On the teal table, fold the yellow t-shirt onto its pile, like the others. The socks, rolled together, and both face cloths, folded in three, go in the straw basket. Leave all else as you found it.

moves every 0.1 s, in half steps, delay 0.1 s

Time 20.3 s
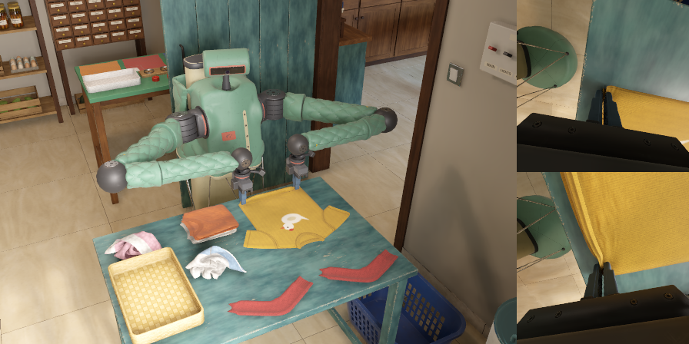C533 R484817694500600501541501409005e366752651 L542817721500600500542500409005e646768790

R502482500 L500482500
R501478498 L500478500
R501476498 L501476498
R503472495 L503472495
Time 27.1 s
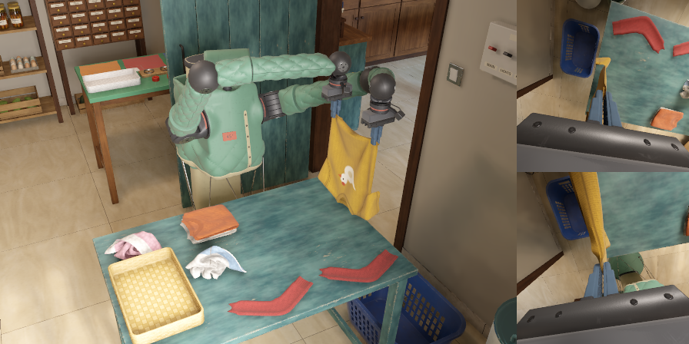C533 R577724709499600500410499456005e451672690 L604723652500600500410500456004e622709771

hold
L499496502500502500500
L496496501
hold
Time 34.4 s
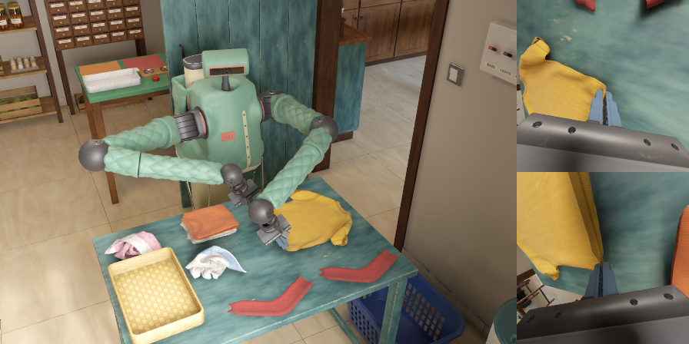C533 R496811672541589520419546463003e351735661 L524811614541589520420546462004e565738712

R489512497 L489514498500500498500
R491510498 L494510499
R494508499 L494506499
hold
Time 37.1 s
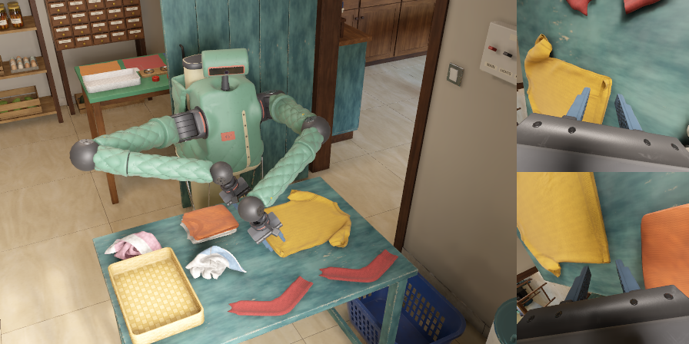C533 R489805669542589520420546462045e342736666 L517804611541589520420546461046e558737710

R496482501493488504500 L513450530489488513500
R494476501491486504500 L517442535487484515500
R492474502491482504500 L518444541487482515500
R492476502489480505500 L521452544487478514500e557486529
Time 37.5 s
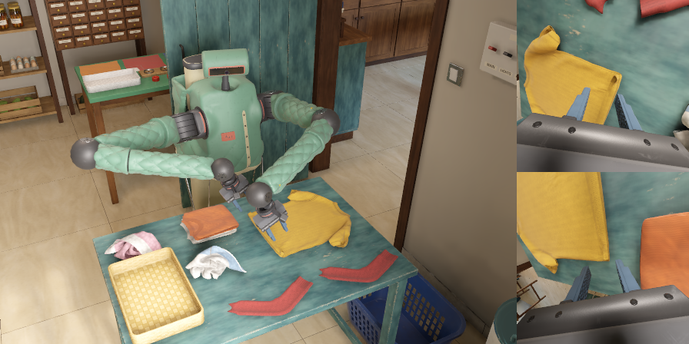C533 R488802669538591519422542453045e343735666 L520795616532593516420536451046e569731716

R494478501489480507500 L522464548489478513500e558488533
R495480503491480506500 L523480550490478511500e558496533
R496482501491478504500 L525488553490476509500e560502533
R497486503489478505500 L524492556490476509500e558504533
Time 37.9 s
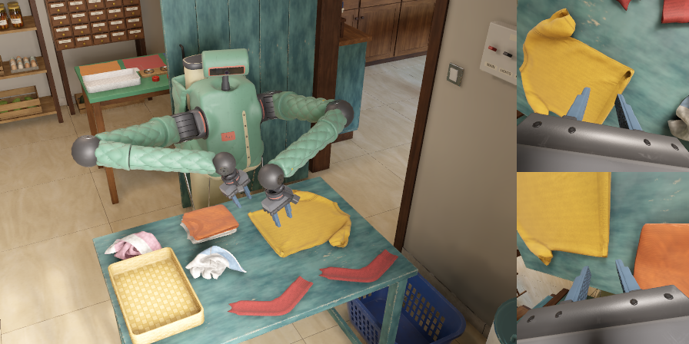C533 R486797669531593518429535440045e344732666 L524788626522597512426524437046e584726725

R497490505489478505500 L527492559490476509500e561504541
R497494505489478505500 L530492563492474508500e562504544
R499496504491478504500 L530492565492474508500e560504545
R499498504491476504500 L531494567492474508500e561506549
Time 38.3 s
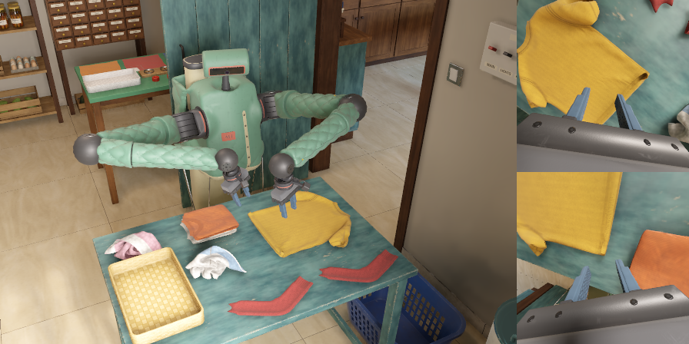C533 R486796669526595515438528426045e346730665 L529787637514599507438515423046e598724735

R499498506489474505500 L531494569492474508500e558506550
R499496506489474505500 L531494569494472510500e556506552
R499496506491474504500 L529494569496472507500
R499498504491474504500 L527494569496472507500
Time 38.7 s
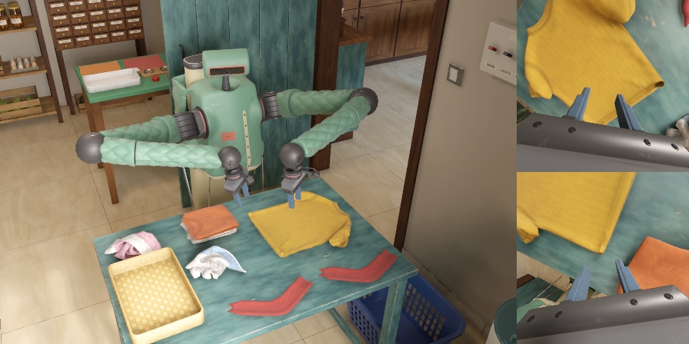C533 R485796669520597512452521415045e349729664 L536786651507600503454507412046e612723748

R497498505491474504500e517496492 L526496572496472507500
R497498505491472504500 L528496571495470505500
R499498506491472504500 L523496570497470505500e538500553
R499500506493470506500 L522496571499470504500e533498552
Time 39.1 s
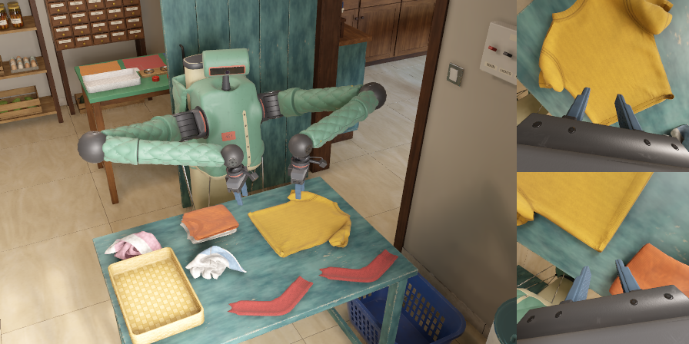C533 R485796670515598509472513405045e352727663 L542786667502600500475501403046e624723764

R499500504493470506500 L517496570499470504500
R499498504493470506500e520494491 L515496568500472502500
R498498507493470504500 L510500567500472500500
R498500507493470504500 L508502566500470500500
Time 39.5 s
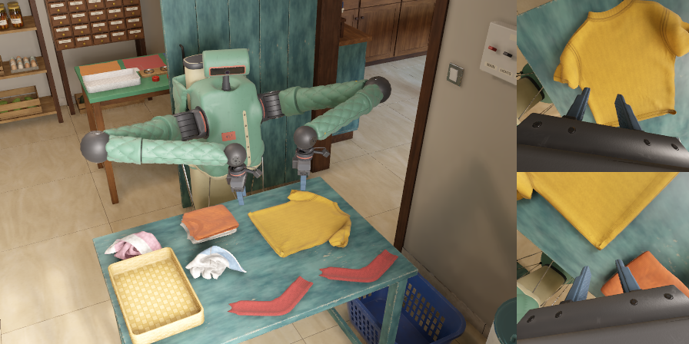C533 R485796671510599507490508401045e354726662 L545785680500600500494500400046e630722774

R498502507493468506500 L504506565500470500500e519498536
R499500506494466508500 L502510567500470502500e517498537
R499500506493466506500 L498514568500470502500
R499502506495468505500 L498518568502468500500
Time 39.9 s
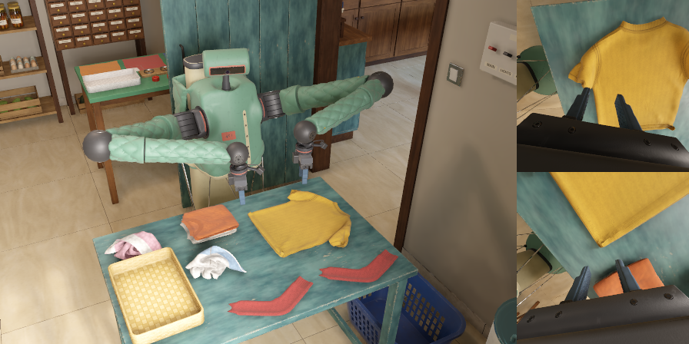C533 R484797671505600504513503401045e356725661 L546787693500600499515499401046e634720783

R498502507495470505500 L495518565502470500500
R499502504497472505500e521496493 L495516555500474500500
R499502504497478505500 L494514545500480500500
R501500504497484503500 L496508534500486500500e505502511
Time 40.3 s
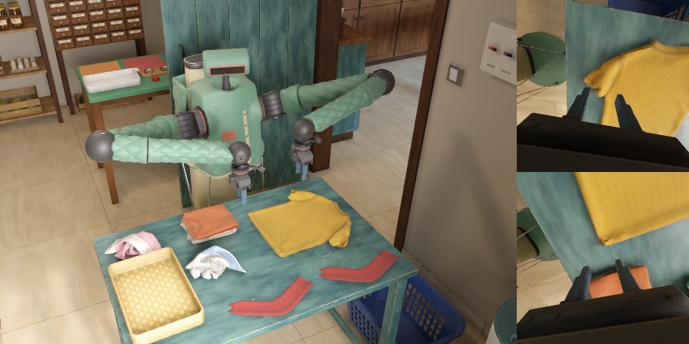C533 R484798672501600501535501406045e359725660 L545791706500600500536500407046e637721790

R499498504499490502500 L497504521500492500500e503500505
hold
hold
L500498502
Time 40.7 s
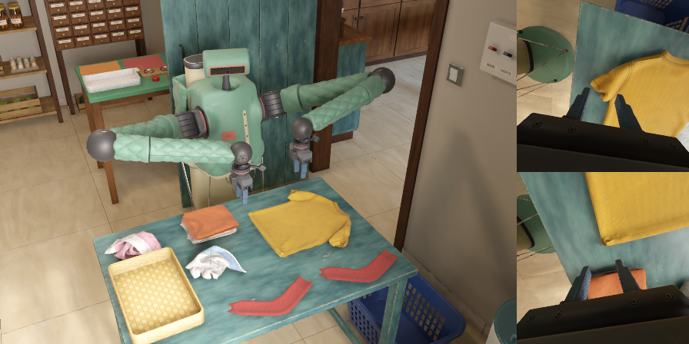C533 R484798673499600500542501409045e360724660 L544793710500600499543499410046e638720793

R500498502
R502498501 L499500502
R507500502 L497504505500498500500
R515506502500498500495 L493510506500498500495
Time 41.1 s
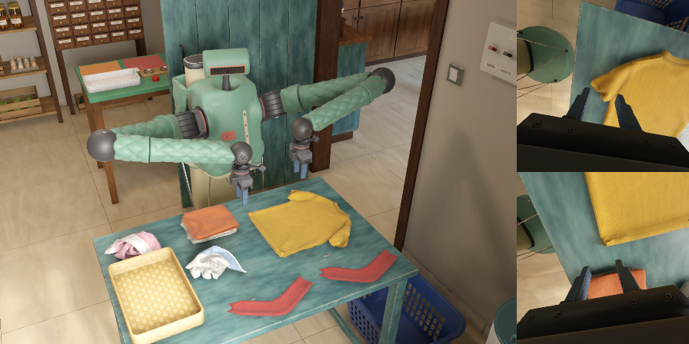C533 R484798672499600500542501409045e361724660 L544793710500600500543500410046e638720793

R521510503 L488518509500498500500
R527514502500498500492 L484526510500496502492
R527518502 L484530512
R525520502 L486530512500496500500
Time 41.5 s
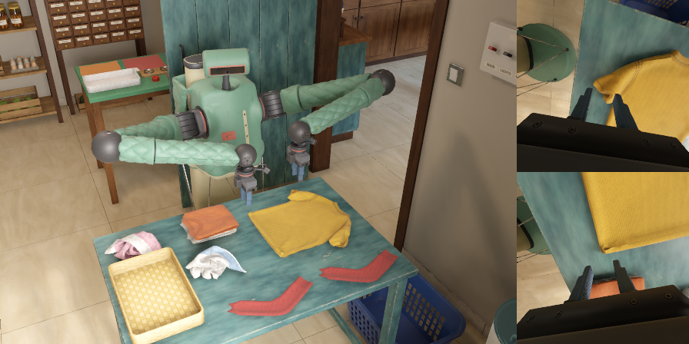C533 R488801672499600501543501410037e365724658 L541798712500600500545500411038e638721791

R522520505 L488528509e495510481
R517522504 L489530507500498500497e498510482
R513524503 L493532506
R509524504500498500497 L495532503
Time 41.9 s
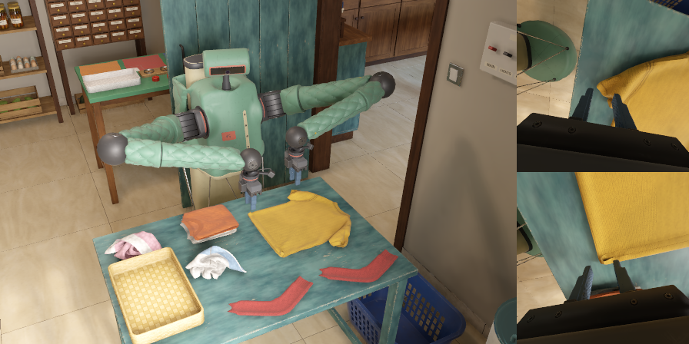C533 R493806673499600501543501410037e370725655 L539805713500600500546500411035e637723788

R507526502 L497532503
R505526503 L499532502
R503528503e517510492 L499530502
R501524504 L498526500
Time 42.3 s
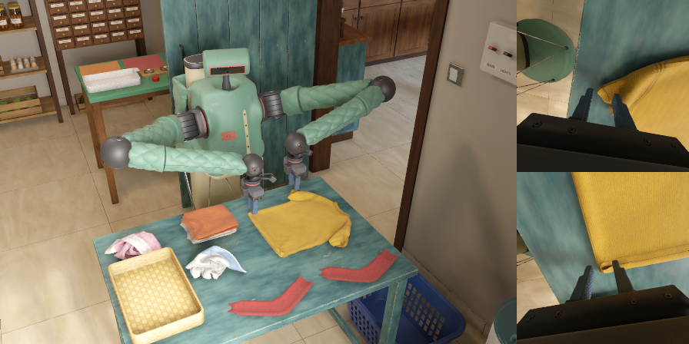C533 R494813673499600501544501410034e374728653 L539813713500600500546500411035e638728785

R500516502 L499518502
R500508502 L500510502
hold
hold
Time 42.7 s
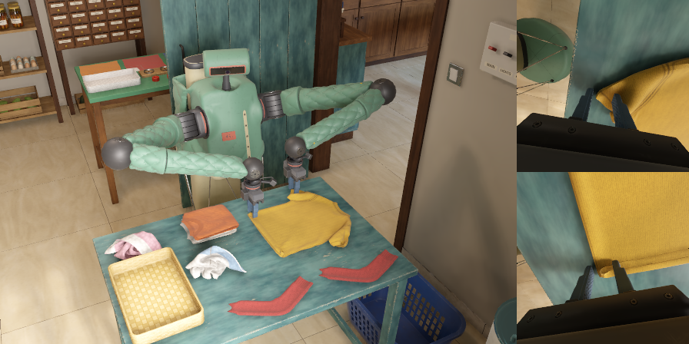C533 R494816673499600501544501410034e374729653 L539816713500600500546500411035e638729784

R499498502
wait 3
R500498502 L500500502
R500500502
R500502502 L499502502
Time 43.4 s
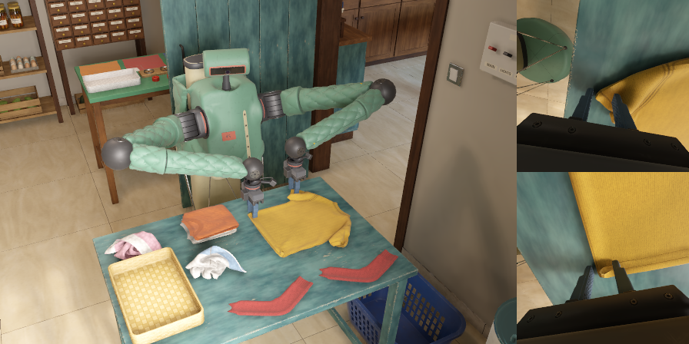C533 R494816673499600501544501410034e374729653 L539816713500600500546500411035e638730784

R500502502 L499502502
R500502502 L500502502
R499502502 L500502502
R499502502 L500502502
